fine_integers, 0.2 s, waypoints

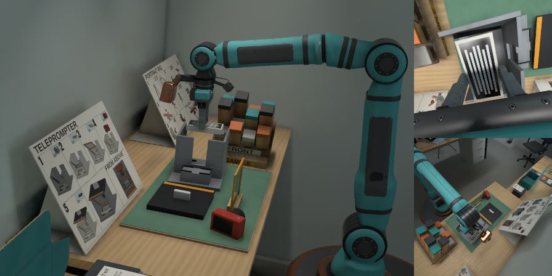R 621 -166 943, -7 1 -100, 20 98 0, 58. Base. Camera 764 1563 1542, -9 -93 -35, -99 6 10
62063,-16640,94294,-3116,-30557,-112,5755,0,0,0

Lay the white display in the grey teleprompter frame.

62080,-16936,89731,-3104,-30553,-91,4754,2,6,-1
